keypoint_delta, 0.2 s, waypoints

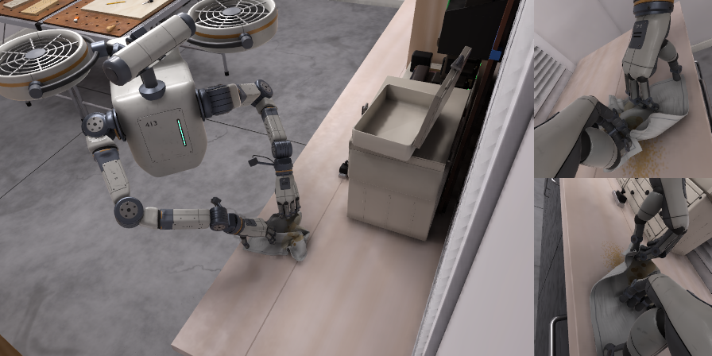R -134 1190 938, 5 100 1, 92 -6 40, 63, tips 15 7 124, 21 84 125, 4 85 125, -12 85 122, -28 88 110. L -41 1146 1018, 0 100 -7, -6 7 100, 0, tips 16 -46 121, 21 -60 125, 3 -58 125, -12 -54 122, -28 -55 109. Camera 1207, -6 69 72, 100 9 0

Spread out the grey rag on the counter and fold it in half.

R497506499509500503495500497t500506500i500497500m500496500r500497500l500496500 L500500500t503477488i499519493m501509496r500499500l500500500
